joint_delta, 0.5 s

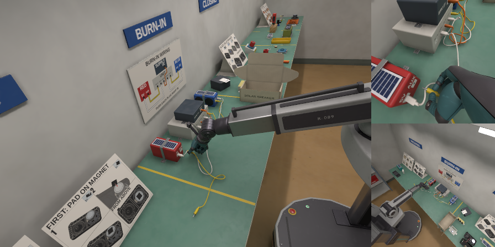R joints 2 74 145 -15 -50 121, 771 -51 40, 60 36 -71, -10 -85 -52, 0, tips 18 37 104, 19 57 104, 7 32 69, -8 29 64, -18 31 56. Torso joints 702. Base. Camera 494 674 785, 29 -76 -58, -96 -25 -15

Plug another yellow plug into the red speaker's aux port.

R500505497501495498500t501507496i501494496m500500500r500500499l501500500 B500500500
